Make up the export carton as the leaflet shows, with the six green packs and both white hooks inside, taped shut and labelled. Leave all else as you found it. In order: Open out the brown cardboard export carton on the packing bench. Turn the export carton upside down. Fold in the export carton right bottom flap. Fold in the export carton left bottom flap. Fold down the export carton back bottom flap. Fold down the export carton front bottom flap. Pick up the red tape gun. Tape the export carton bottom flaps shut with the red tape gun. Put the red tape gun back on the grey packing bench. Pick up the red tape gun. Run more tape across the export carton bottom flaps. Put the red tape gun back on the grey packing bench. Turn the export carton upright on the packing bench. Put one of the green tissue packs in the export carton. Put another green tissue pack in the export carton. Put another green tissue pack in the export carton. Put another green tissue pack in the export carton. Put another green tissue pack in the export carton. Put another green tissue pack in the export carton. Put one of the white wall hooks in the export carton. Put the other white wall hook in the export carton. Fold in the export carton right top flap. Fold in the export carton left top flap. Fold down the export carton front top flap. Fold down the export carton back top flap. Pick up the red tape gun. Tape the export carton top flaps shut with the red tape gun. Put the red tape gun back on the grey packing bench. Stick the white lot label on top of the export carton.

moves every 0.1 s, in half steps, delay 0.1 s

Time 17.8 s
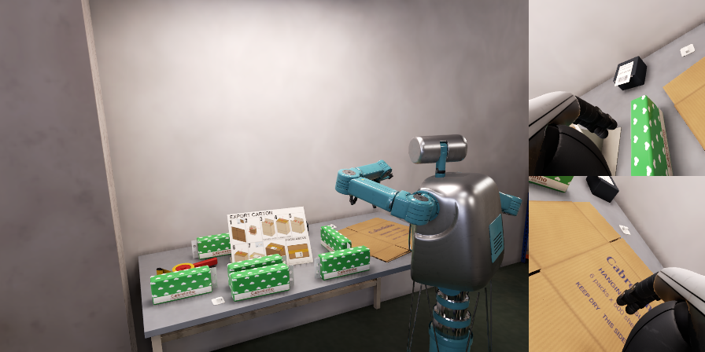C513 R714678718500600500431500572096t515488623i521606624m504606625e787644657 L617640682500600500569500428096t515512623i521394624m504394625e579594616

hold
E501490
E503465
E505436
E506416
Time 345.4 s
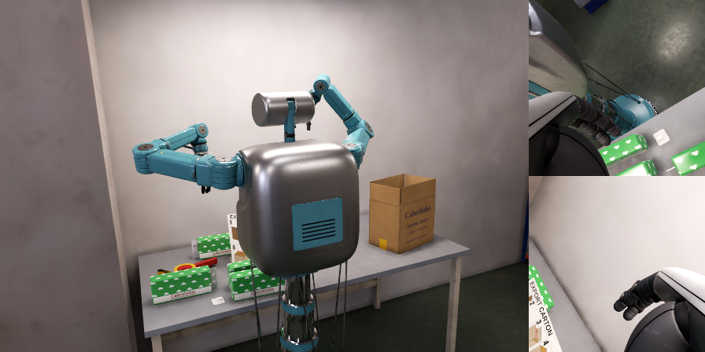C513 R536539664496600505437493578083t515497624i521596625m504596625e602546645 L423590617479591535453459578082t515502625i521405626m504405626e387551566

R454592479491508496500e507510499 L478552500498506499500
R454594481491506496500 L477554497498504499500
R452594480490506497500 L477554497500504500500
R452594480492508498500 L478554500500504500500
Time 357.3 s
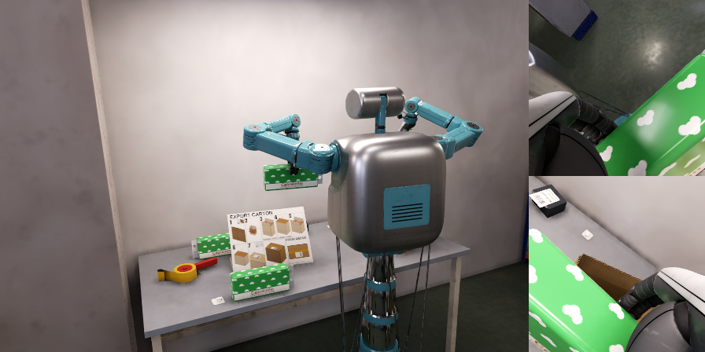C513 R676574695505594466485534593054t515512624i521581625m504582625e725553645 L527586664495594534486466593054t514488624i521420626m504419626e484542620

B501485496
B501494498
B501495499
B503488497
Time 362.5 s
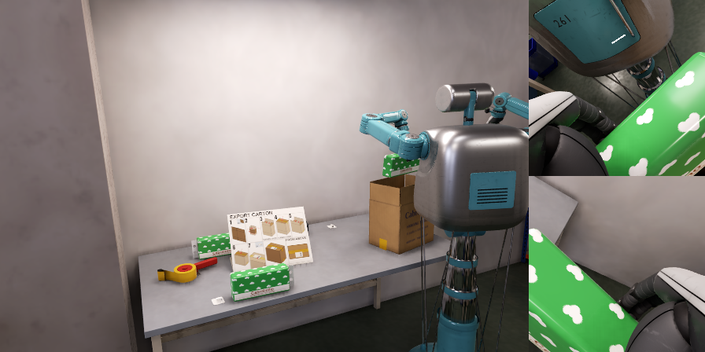C513 R799574715499594466502534594054t515512624i521581625m504582625e839552658 L686590727486596524450472582054t516488624i521420626m504419625e628540696

L500560500
L500584500e497534508
L500598502
L500602502
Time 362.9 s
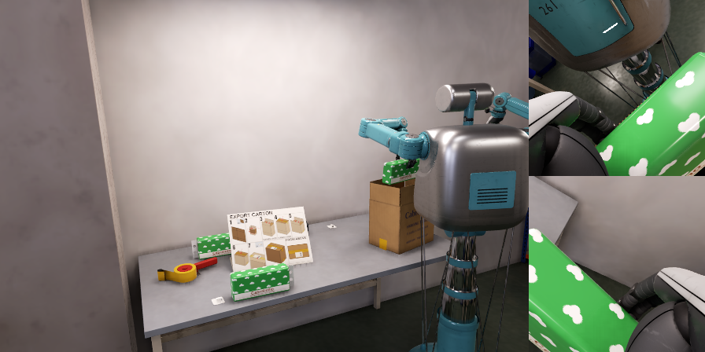C513 R799574715499594466502534594054t515512624i521581625m504582625e839553658 L685602728486596524450472582054t516488624i521420626m504419625e627546697

L500604500
L500604500e507548507
L500604500e513550508
L500604500e513556506
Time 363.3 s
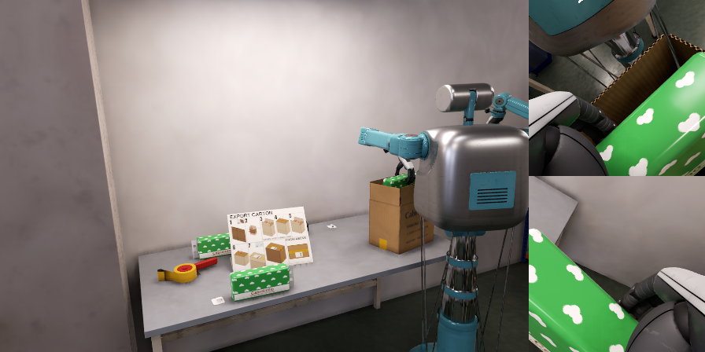C513 R799574715499594466502534594054t515512624i521581625m504582625e839553658 L685625728485596523450472582054t516488624i521420626m504419625e628558698

L498604502e516556504
L498598502e516554500
L500586500500502500500e518550498
L500576498e520544498
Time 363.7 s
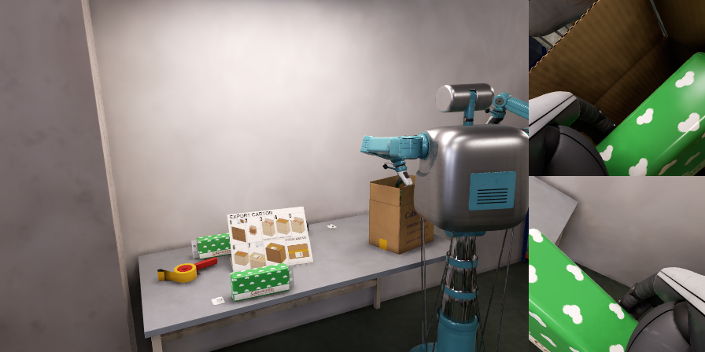C513 R799573716499594466502534594054t515512624i521581625m504582625e839553658 L685648728485596523450473582054t516488624i521420626m504419625e631570699

Rt503528495 L500564498e518538498
L500554500e515532496
L500552500e515532496
L500552500e517532496
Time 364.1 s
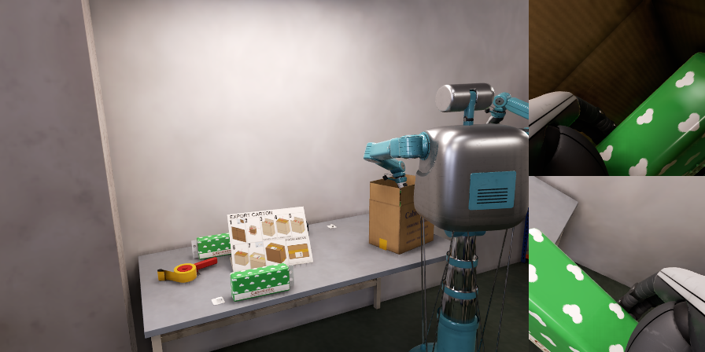C513 R799574715499594466502534594054t516512624i521581625m504582625e839552658 L685663728485596523451473583054t516488624i521420626m504419625e635579699

L500552500e519532494
L500550500e519532492
L502548498e521532490
L500544498e521530492
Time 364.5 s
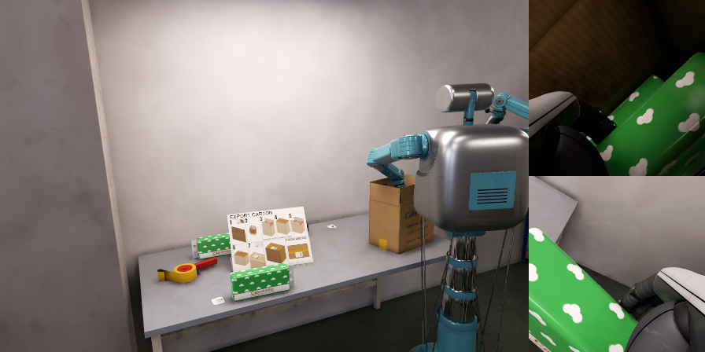C513 R799573716499594466502534594054t516512624i521581625m504582625e839553658 L685674728485596523451473582054t516488624i521420626m504419625e640586697

L500532500e517522494
L500522500e511514495
hold
L500508498
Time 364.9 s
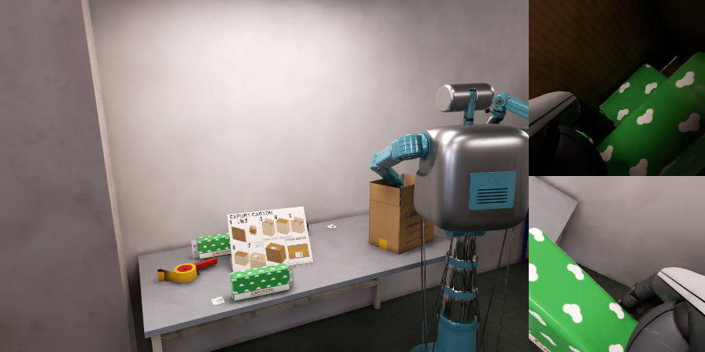C513 R799574715499594466502534594054t516512624i521581625m504582625e839552658 L685681729486596523450473582053t516489624i521420626m504420625e643591696

Lt500471495m500508499
hold
L500498500500500500500
Rt501528495
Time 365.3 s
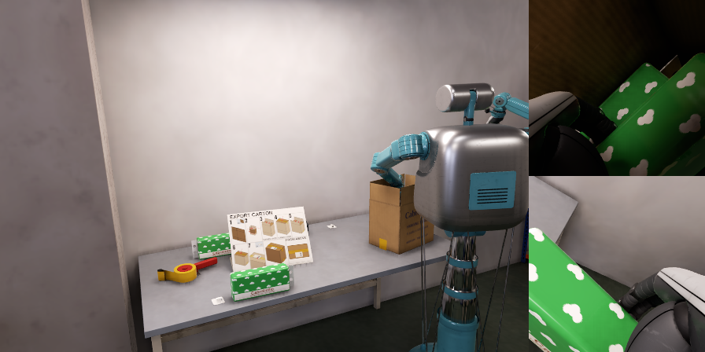C513 R799574715499594466502534594054t516512624i521581625m504582625e839553658 L685682729486596523450473583053t516489624i521420626m504421625e644591696

hold
hold
L500498500500500500500
hold
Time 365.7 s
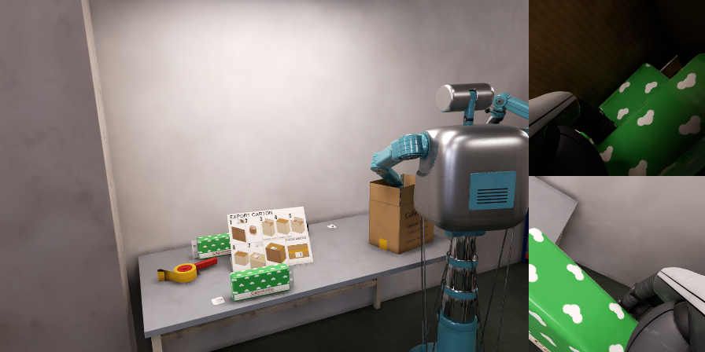C513 R799574715499594466502534594054t516513624i521581625m504582625e839553658 L685681729486596523450473583054t515489624i521420626m504420625e643591696

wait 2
Lt503472495i499517497
L500500500t501487499i499508499m500504499
Lt500501500i501500500m500500501
Li500499500m500499500
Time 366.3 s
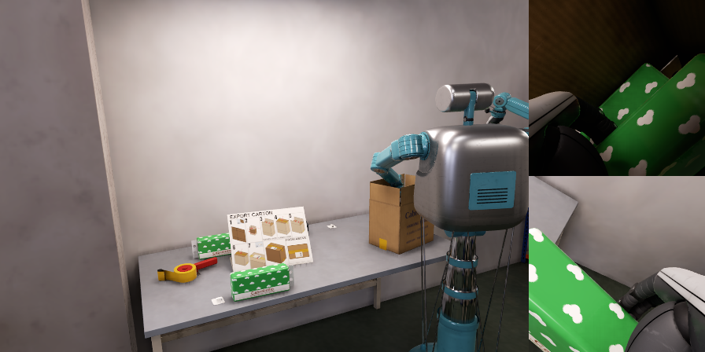C513 R799574715499594466502534594054t516513624i521581625m504582625e839553658 L685681729487596523450474583054t515489624i521420626m504419625e643591696

Lt500501500i500498500m500498500
Lt500501500i500498500m500497500
Lt500503500i500497500m500495500
Lt500505500i500494500m500490500
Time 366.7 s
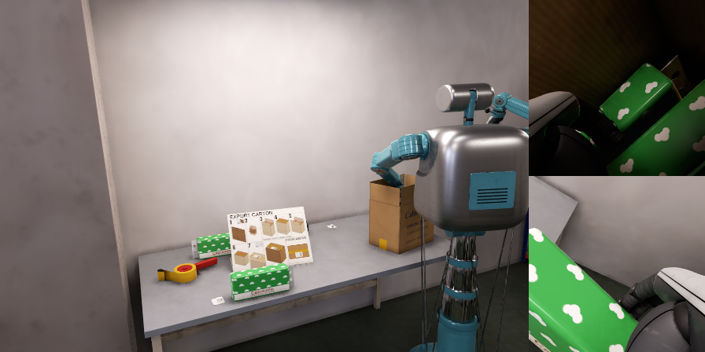C513 R799574715499594466502534594054t516513624i521581625m504582625e839553658 L685681729487596523450474583058t515491624i521418626m504419625e643591696

Lt500504500i500493500m500489500
Lt500502500i500493500m500489500
Li500494499m500490500
Lm500491500
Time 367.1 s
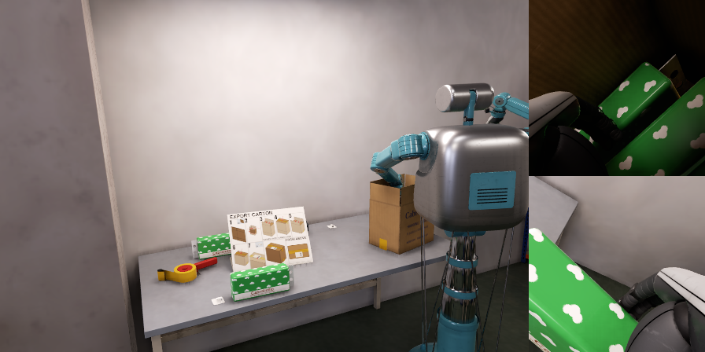C513 R799574716499594466502534594054t516513624i521581625m504582625e839553658 L685681729487596523450473582067t515495624i521413626m504413625e643591696

Li500497499
Lt500499500m499492500
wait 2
L503500494i500498500m500492501
L503496492502500502500
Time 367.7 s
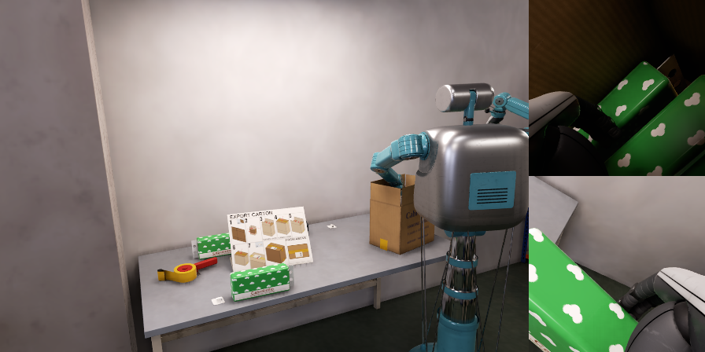C513 R799574715499594466502534594054t516513624i521581625m504582625e839553658 L685681729487596523450473582069t515495624i521411625m504411625e643591696

L503480492i500500501
L500456496i500502501
L500432500m500501500
L500418500i500502500m500506500
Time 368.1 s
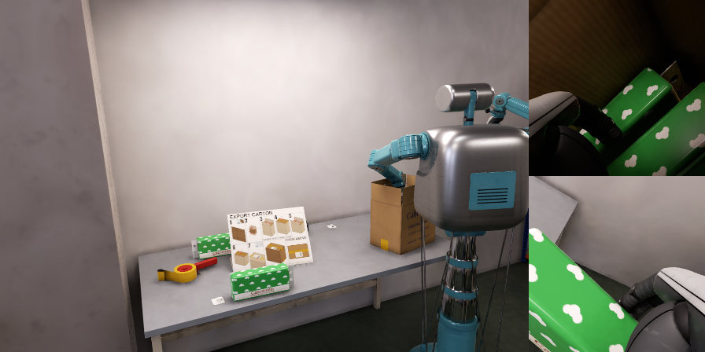C513 R799574715499594466502534594054t516513624i521581625m504582625e839553658 L685674728486596524450472582072t515495624i521410626m504404626e640587697

L500408498502500502500m500507500e469436510
L500400498e471430509
L500396496502500502500e473434505
L502396496502500502500e478438501
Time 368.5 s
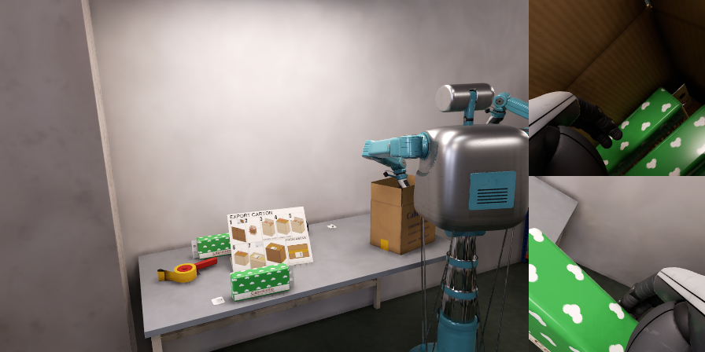C513 R799574715499594466502534594054t516513624i521581625m504582625e839553658 L685654728485596526451470582068t515494624i521412626m504411626e633574699

L502396498502500502500e484440500
L502396498e488442499
L502396496502500502500e490440497
L500398496
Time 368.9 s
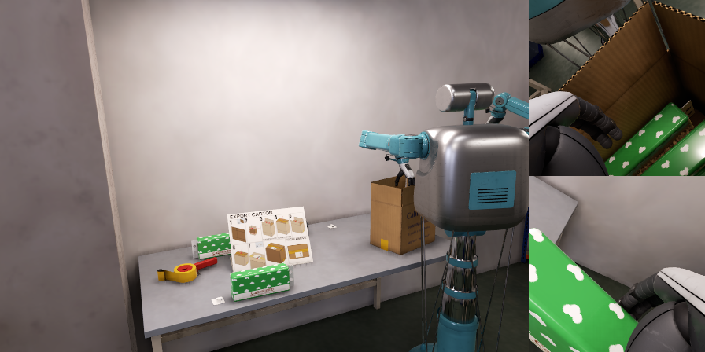C513 R799574715499594466502534594054t516513624i521581625m504582625e839552658 L686631727484595527451468581068t515494624i521412626m504411626e629561699

L498398498502500502500
Rt500528495 L494398499
L480406500502500502500e484452486
L460414501e472454481
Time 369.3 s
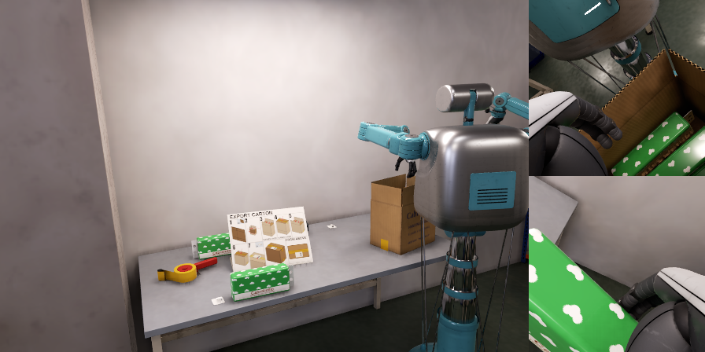C513 R799574715499594466502534594054t515513624i521581625m504582625e839553658 L685609727483594529452466581068t515494624i521412626m504411626e627550697

L439424505e461462475
L425436507e453474472
L416442508e451480470
L412444508e451484468
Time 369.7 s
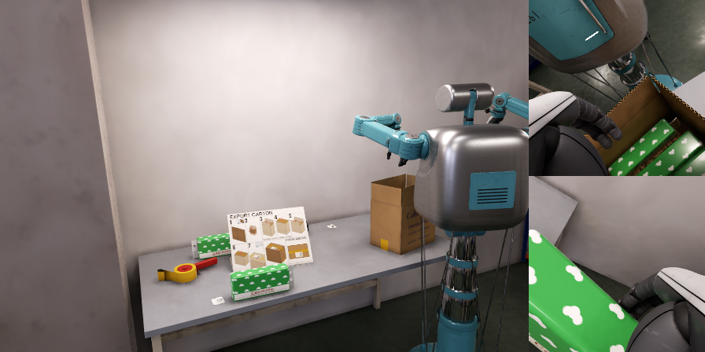C513 R799574715499594466502534594054t514513624i521581625m504582625e839552658 L671593728483594529452466581068t515494624i521412626m504411626e619542692

L411446506e455486469
L411446508e460484467
L412450508
Rt503528495m500490499 L419454507
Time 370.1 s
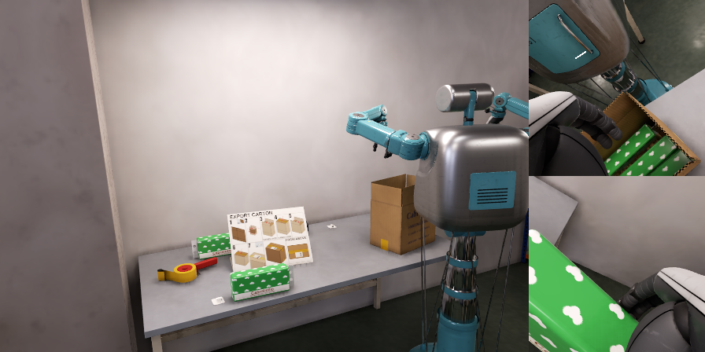C513 R799574715499594466502534594054t514513624i521581625m504582625e839553658 L652581729483594529452466581068t515494624i521412626m504411626e609538685

L435462504
L455472505
L475484503
L492494501
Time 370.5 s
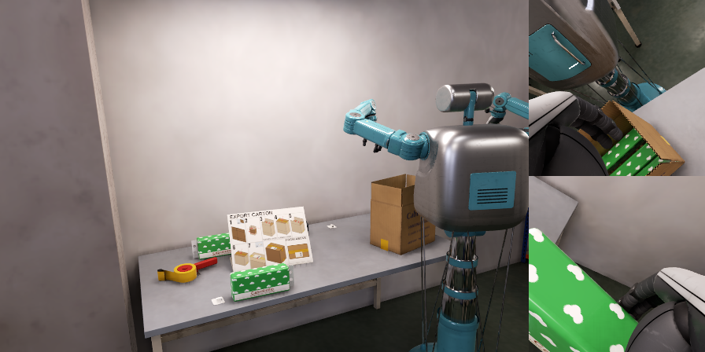C513 R799574715499594466502534594054t515513624i521581625m504582626e839553658 L639574730483594529451466581068t515494624i521412626m504411626e604537681

L498500500
hold
hold
R490500501500498500500
R473502503500496500500
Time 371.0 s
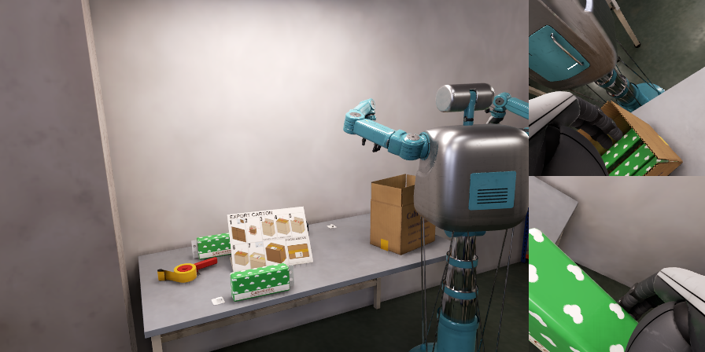C513 R799574715499594466502534594054t515513624i521581625m504582626e839553658 L639574730482594529452466581068t515494624i521412626m504411626e604537681

R447506504498492500500
R421510507498488500500
R402512509498486500500
R394514510498484500500
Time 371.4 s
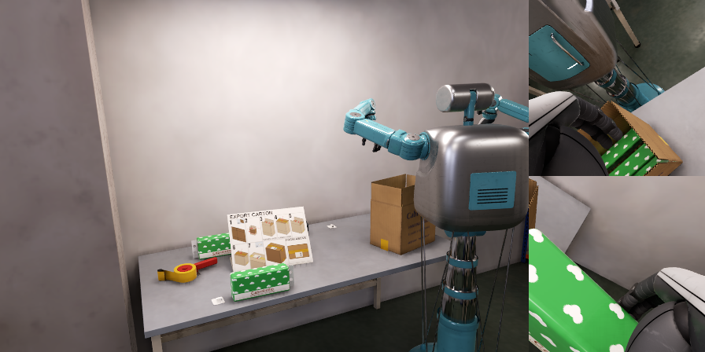C513 R786575716502594465496535594054t515513624i521581625m504582626e836552664 L639574730482594529452466581068t515494624i521412626m504411626e604537681

R392514510498484500500
R392514510498484500500e444486562
R390516511498484500500
R390514511500484500500
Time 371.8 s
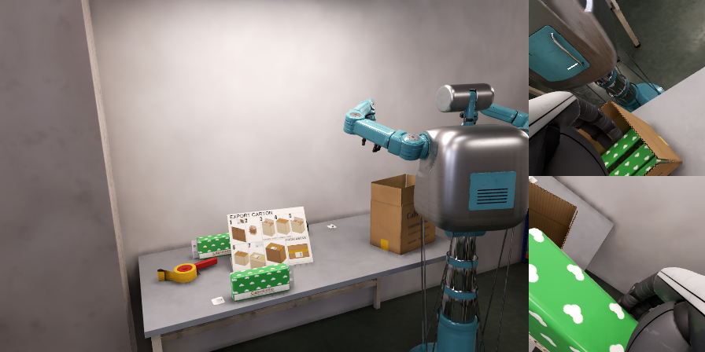C513 R763579718507593464485537592054t515513624i521581625m504582626e825550678 L639574730482594529452466581068t515494624i521412626m504411626e604537681

R390514509500484502500
R392514510498484502500
R392516510498484500500
R392516510498484500500
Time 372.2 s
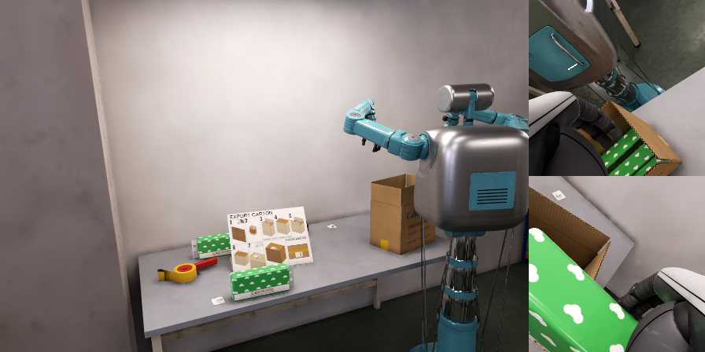C513 R739582720512592464474538589054t515513624i521581625m504582626e808549690 L639574730482594529452466581068t515494624i521412626m504411626e604537681

R390514509498484502500
R390514509500484500500e406496529
R392514508500484500500e407496521
R392514508500484502500e399498516
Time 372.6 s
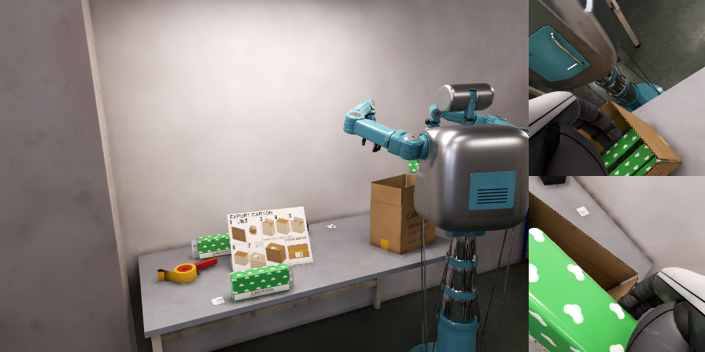C513 R716586722517592464463540584054t515513624i521581625m504582626e788549698 L639573730482594529452466581068t515494624i521412626m504411626e604537681

R396516510498484500500e398498508
R400514510500484500500 L500498500
R419510507500488502500
R443506503500492502500e444490493
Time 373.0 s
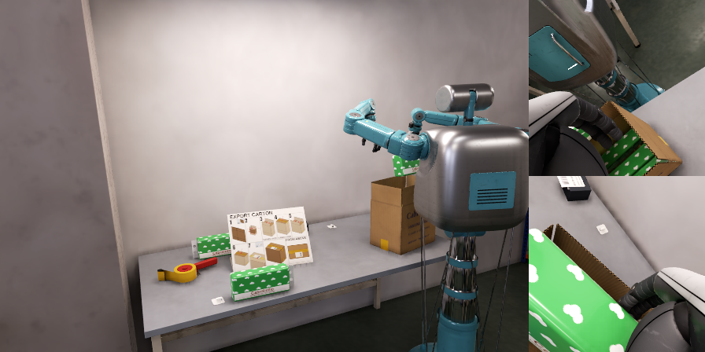C513 R694589724521591465454541579054t515513624i521581625m504582626e766549700 L639574730482594529452466581068t515494624i521412626m504411626e604537681

R470502502e471478493
R490498503502498500500e493486495
hold
hold
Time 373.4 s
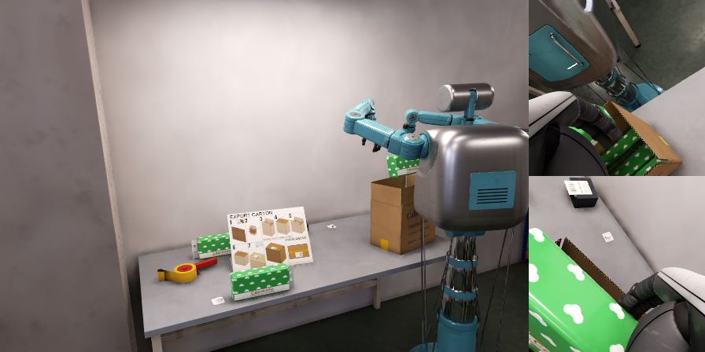C513 R688590724522591465452541577054t515513624i521581625m504582626e758547699 L639574730482594529452466581068t515494624i521412626m504411626e604537681

R500502500
R500512500e502500500
R502530498498500500500e504506502
R502554498496500498500
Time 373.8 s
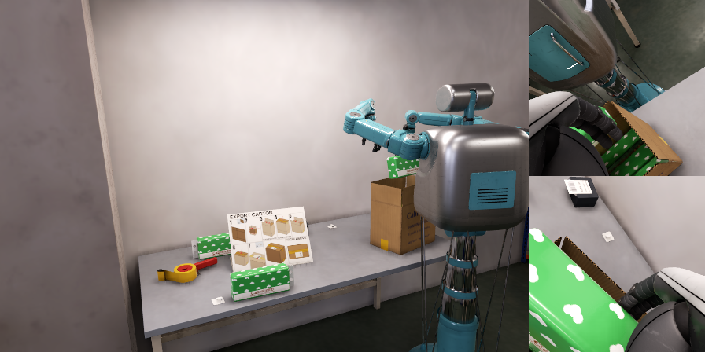C513 R688592724522591466452541577054t515513624i521581625m504582626e758547699 L639574730482594529452466581068t515494624i521412626m504411626e604537681

R502576496494500497500
R503592494494500497500
R505598495494502497500
R505600495495502495500
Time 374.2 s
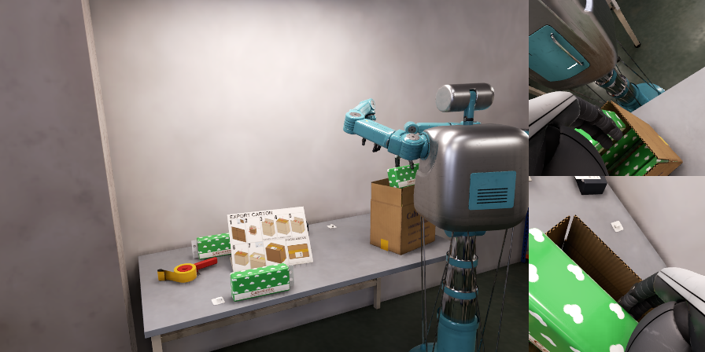C513 R689609723524589462453545576054t515513624i521581625m504582626e759555700 L639574730482594529452466581068t515494624i521412626m504411626e604537681

R505600493495500495500
R503600492
R505596493496500500500e499570494
R505588493i500480497m500490497e497568492
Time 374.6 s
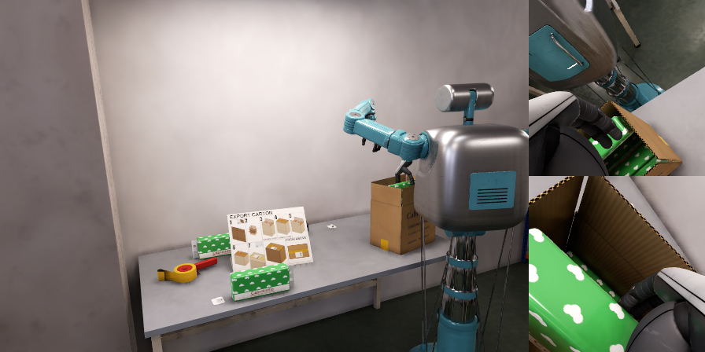C513 R690631722526587459454549574054t515513624i521581625m504582626e758567700 L639574730482594529452466581068t515494624i521412626m504411626e604537681

R505582493498500500500
R503572494e495554487
R503566494e496552485
R503558492
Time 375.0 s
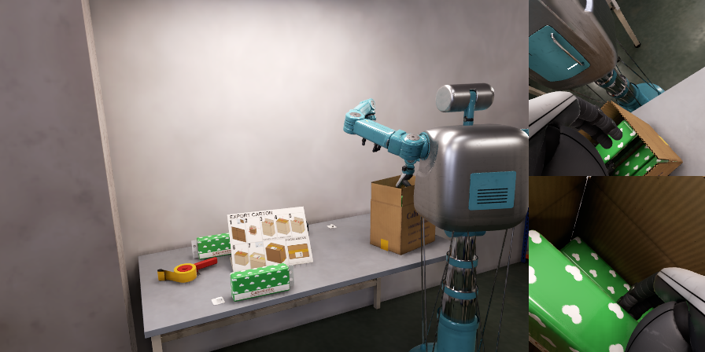C513 R691648720526586457454550573054t515513624i521581625m504582625e757581698 L639574730482594529452466581068t515494624i521412626m504411626e604537681

R505548493
R505538495
R502530496
R500520496e499522492
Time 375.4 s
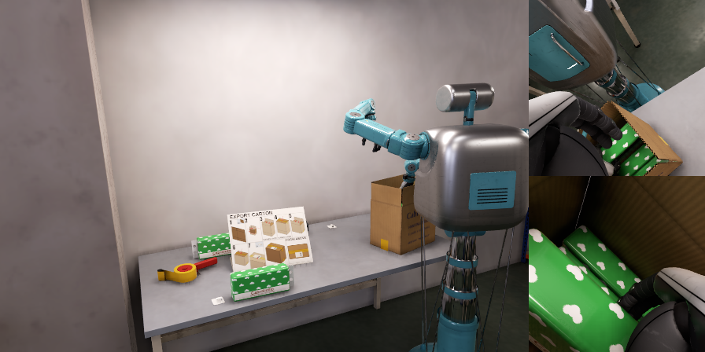C513 R692658719526587457454550574054t515513624i521581625m504582625e757588695 L639574730482594529452466581068t515494624i521412626m504411626e604537681

R500512496e499522492
hold
R502502498
hold
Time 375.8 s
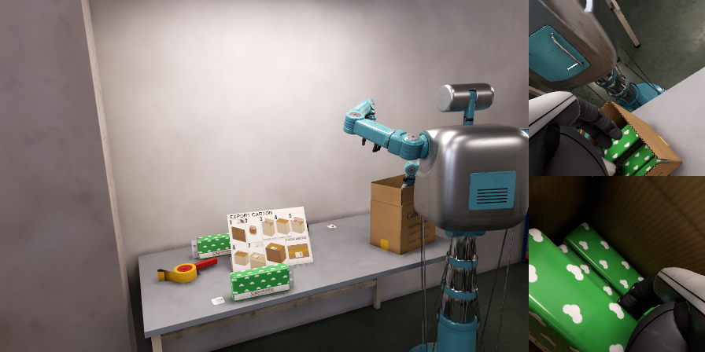C513 R692661718526587458454549574054t516513624i521581625m504582625e757591694 L639574730482594529452466581068t515494624i521412626m504411626e604537681

hold
Rt501521497i500485498m500492499
Rt500507500i500495500m500497500
Rt500499500i500501500m500501500
Rt500499500i500501500m500501500
Rt500499500i500501500m500502500
Rt500498500i500502500m500502500
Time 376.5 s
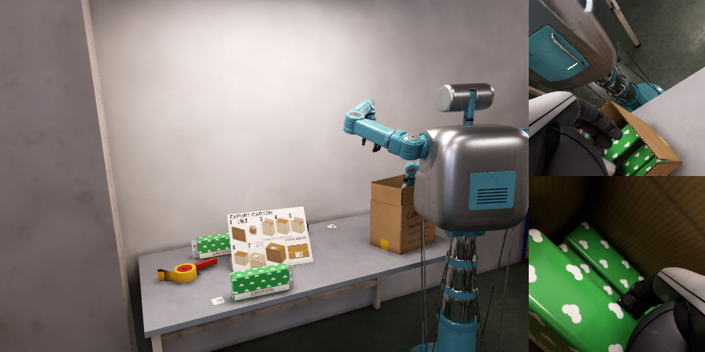C513 R692661718526587458454550574058t516511625i521584626m504584625e757591694 L639574730482594529452466581068t515494624i521412626m504411626e604537681

R500500500t500494500i500505500m500505500
Rt499495500m500504500
Rt499498500i500502500m500501500
hold
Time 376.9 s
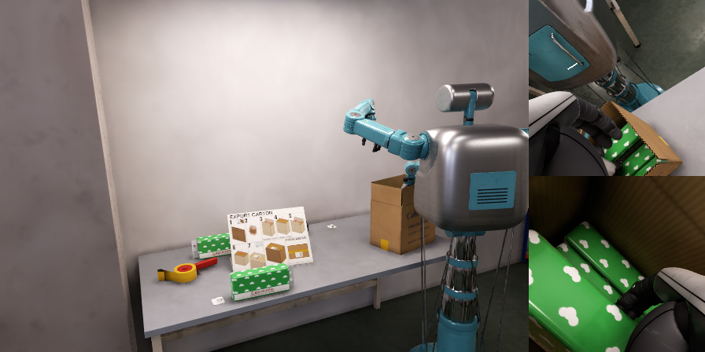C513 R692661718526587457454550574067t516506625i522588626m504588625e757591694 L639574730482594529452466581068t515494624i521412626m504411626e604537681

Ri500499500
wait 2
R500490500
R500478502
R500460504
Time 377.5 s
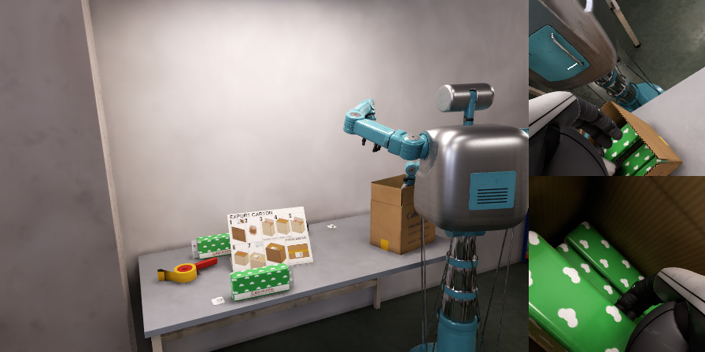C513 R692660718526587457454550574067t515506625i522587626m504587625e757591694 L639574730482594529452466581068t515494624i521412626m504411626e604537681

R498444504
R495428507502500500500
R492416513504500500500
R490406517504500502500
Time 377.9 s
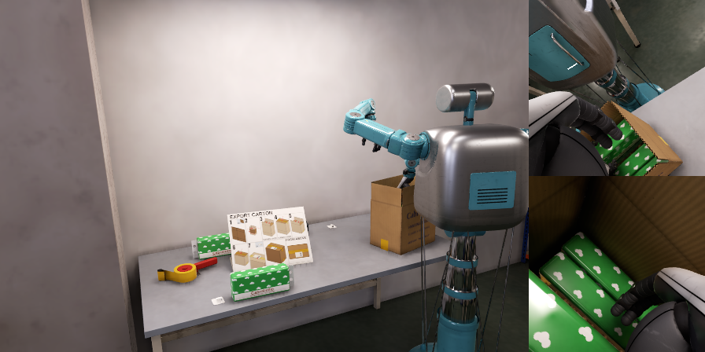C513 R691649719526587458454549574066t515506625i522587626m504587625e759586696 L639574730482594529452466581068t515494624i521412626m504411626e604537681

R488400517504500502500e498442514
R490396515506500503500e500424516
R495394511506500503500e505420513
R501396506505500505500e511420509
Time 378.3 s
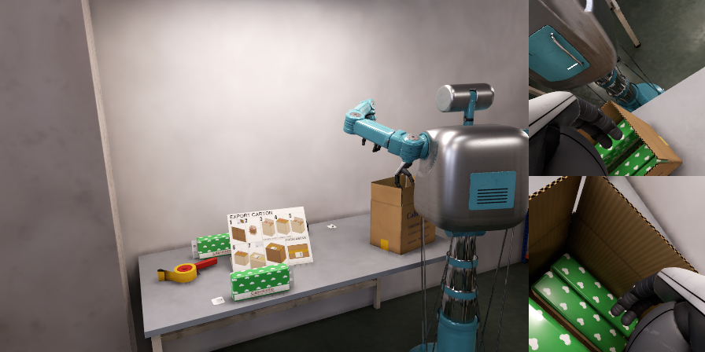C513 R689627723524589462453545576066t515506625i522587626m504587625e759573699 L639574730482594529452466581068t515494624i521412626m504411626e604537681

R509402505505500505500e517428506
R530414502
R555428498
R577444495500500500500
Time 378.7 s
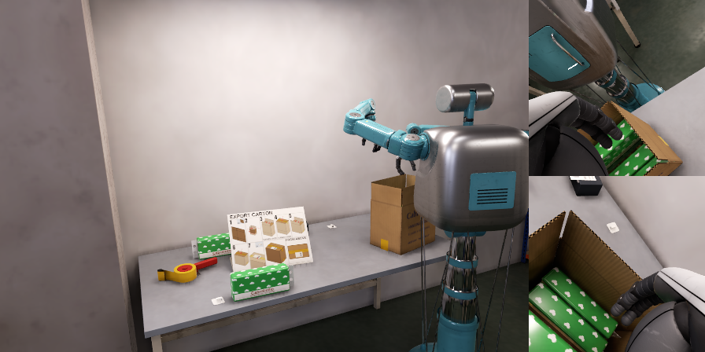C513 R692607724522591465452541578066t515506625i522587626m504587625e763559701 L639574730482594529452466581068t515494624i521412626m504411626e604537681

R593456493
R600464490
R602470490
R602474490e595486477
